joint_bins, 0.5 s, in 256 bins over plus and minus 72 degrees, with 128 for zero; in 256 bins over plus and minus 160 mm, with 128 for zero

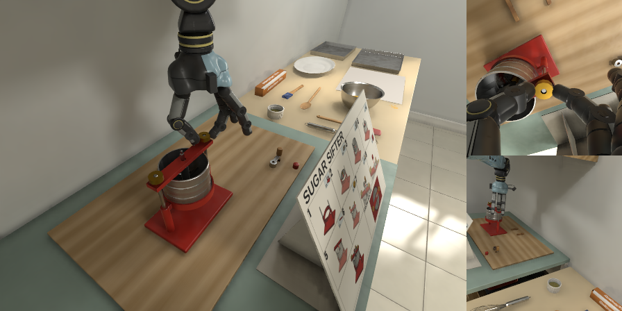R joints 58 69 82 104 -71 78 164, 703 -100 210, -1 0 -100, -52 -86 0, 22, tips 0 -25 176, 30 95 176, 0 21 178, -30 95 177. Torso joints 563. Camera 432 248 510, 38 -67 -64, -87 -50 1

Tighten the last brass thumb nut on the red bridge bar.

129 132 132 128 125 132 89 48 128 121 128 128 128 128 128 137 129 128 128 128 127
